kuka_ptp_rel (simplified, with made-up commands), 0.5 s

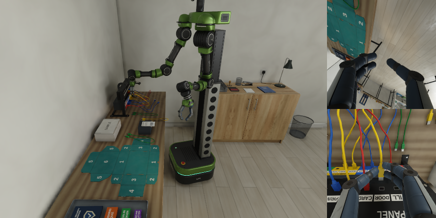R joints -3 23 71 -40 -99 -79, 607 -263 980, 7 -2 -100, 20 98 0, 7, tips 0 -14 145, 12 10 146, -12 11 147. L joints 33 -23 128 -28 -111 -35, 282 428 1021, 33 34 -88, -94 6 -33, 22, tips 0 20 146, 12 -19 147, -12 -19 147. Torso joints 806. Base. Camera 703 1517 1706, -21 -86 -46, -97 24 -1

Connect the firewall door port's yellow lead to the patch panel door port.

R: PTP_REL {A1 2.21, A2 3.40, A3 -4.50, A4 3.33, A5 3.64, A6 -2.73}
R: GRIP(0.0)
L: GRIP(21.8)
